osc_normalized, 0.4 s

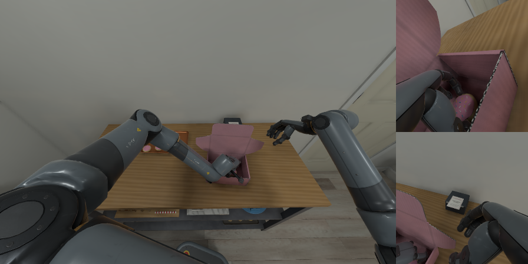R 620 -182 244, -23 42 -88, 96 26 -13, 40, tips 17 19 124, 26 75 125, 6 75 124, -15 75 121. L 536 -42 8, 0 0 -100, -93 36 0, 30, tips 18 -15 109, 27 -78 109, 6 -45 63, -14 -43 57. Base. Head 18 45. Camera 127 24 692, 67 21 -71, 30 -95 0

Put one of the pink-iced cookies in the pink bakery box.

[0.000, 0.000, 0.000, 0.000, 0.000, 0.000, 0.16, 0.000, 0.000, 0.000, 0.000, 0.000, 0.000, 0.000, 0.000, 0.000, 0.000, 0.000, 0.000, 0.001, 0.003, -0.061, 0.000, 0.000, 0.000, 0.70, 0.000, 0.000, 0.000, 0.000, 0.000, 0.000, 0.000, 0.000, 0.000, 0.000, 0.000, 0.000, 0.000, 0.000, 0.000, 0.000, 0.000]
